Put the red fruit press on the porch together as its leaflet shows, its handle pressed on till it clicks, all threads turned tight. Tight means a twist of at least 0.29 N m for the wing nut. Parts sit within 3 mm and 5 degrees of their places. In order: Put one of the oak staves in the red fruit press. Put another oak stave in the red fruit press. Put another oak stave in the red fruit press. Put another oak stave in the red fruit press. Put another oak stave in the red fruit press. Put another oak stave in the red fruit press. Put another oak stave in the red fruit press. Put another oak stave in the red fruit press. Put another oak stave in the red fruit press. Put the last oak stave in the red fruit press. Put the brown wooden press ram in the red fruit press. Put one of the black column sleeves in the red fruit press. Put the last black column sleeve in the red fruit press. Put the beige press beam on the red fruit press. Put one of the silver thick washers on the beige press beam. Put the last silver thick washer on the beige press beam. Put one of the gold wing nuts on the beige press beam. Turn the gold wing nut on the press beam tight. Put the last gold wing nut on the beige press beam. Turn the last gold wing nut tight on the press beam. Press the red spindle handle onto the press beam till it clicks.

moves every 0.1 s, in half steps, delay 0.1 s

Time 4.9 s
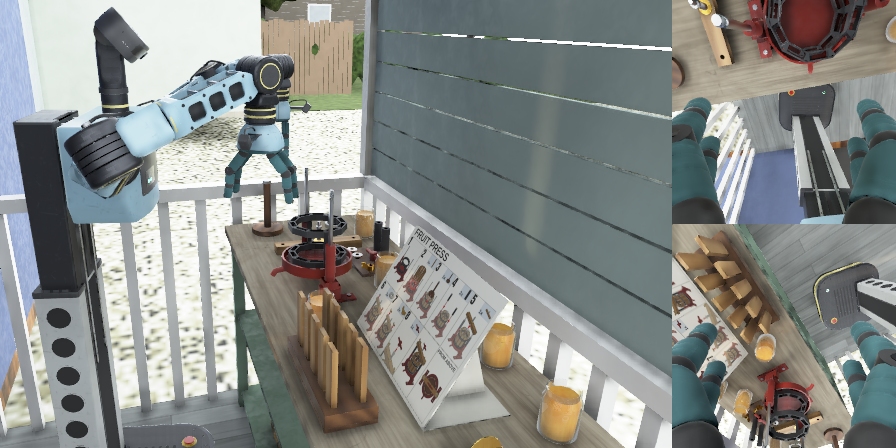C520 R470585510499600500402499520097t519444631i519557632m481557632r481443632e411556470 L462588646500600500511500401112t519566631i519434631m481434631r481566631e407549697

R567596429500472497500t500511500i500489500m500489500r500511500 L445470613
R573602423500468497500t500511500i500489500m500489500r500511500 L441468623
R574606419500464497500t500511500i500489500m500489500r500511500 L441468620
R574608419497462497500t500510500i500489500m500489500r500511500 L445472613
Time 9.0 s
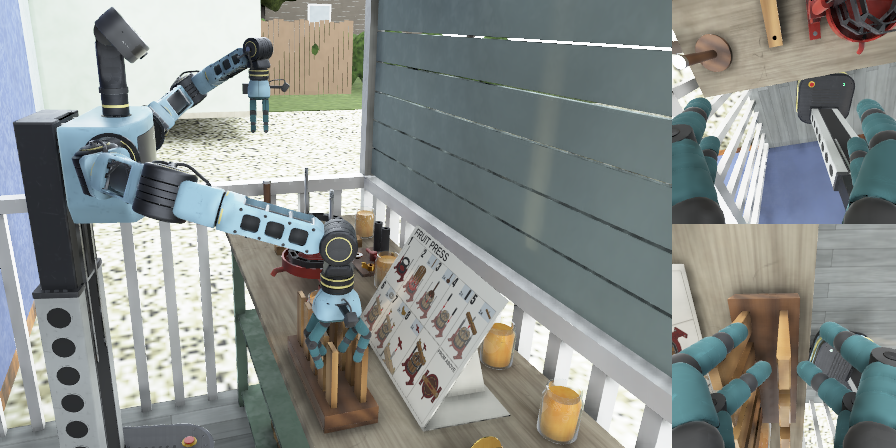C520 R505648474500600500405500470056t519464631i519536631m481518630r481482630e430573479 L446579680500600500511500401112t519566631i519434631m481434631r481566631e385559711

Rm500493499r500507499
Rm500493499r500507499
Rm500493498r500507498
R499494501
R499474501r500507497
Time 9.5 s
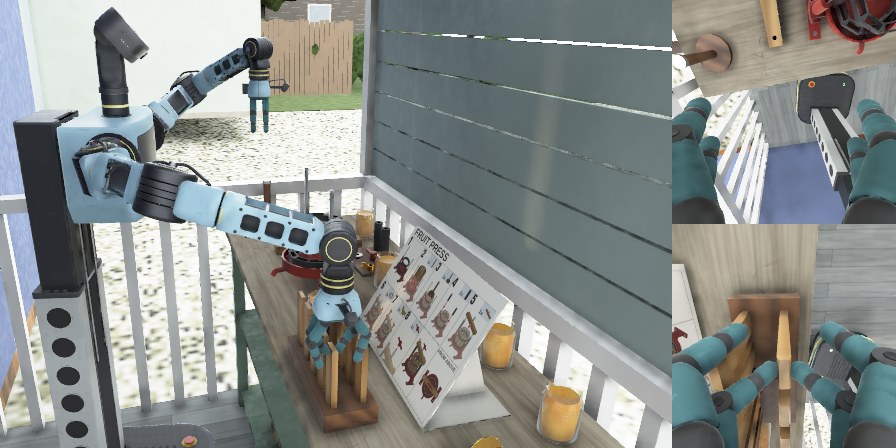C520 R505648474500600500405500470056t519464631i519536631m481512630r481488630e430573479 L446579680500600500511500401112t519566631i519434631m481434631r481566631e385559711

R499446501
R496416502500504500500
R496392502500508500500
R496370504500518500500e494452503
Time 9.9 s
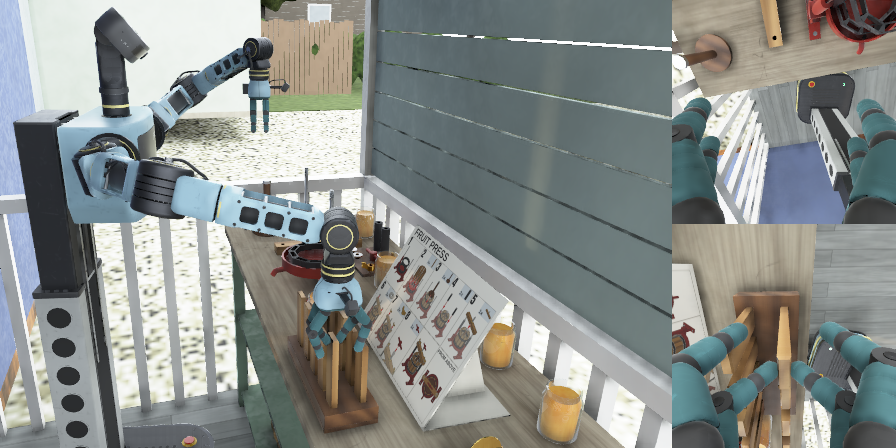C520 R505640474500600500404500470056t519464631i519536631m481512630r481488629e429571478 L446579680500600500511500401112t519566631i519434631m481434631r481566631e385559711

R499352507500526500500
R499338516500536500500
R499334521499540501500
R499336533499546501500
